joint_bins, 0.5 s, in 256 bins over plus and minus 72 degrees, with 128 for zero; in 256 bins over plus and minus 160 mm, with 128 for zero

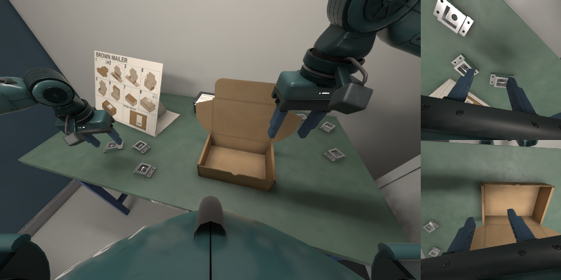R joints 106 49 -75 124 112 -105 78, 338 -170 238, 5 1 -100, -1 100 1, 58. L joints 120 71 -120 116 88 -78 53, 429 340 109, 19 4 -98, -17 99 1, 58. Torso joints 336. Base. Head 0 46. Camera 110 0 445, 70 0 -72, 0 -100 0

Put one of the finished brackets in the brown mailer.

151 128 110 93 125 127 91 134 120 130 124 115 107 148 134 134 128 128 128 128 128 128
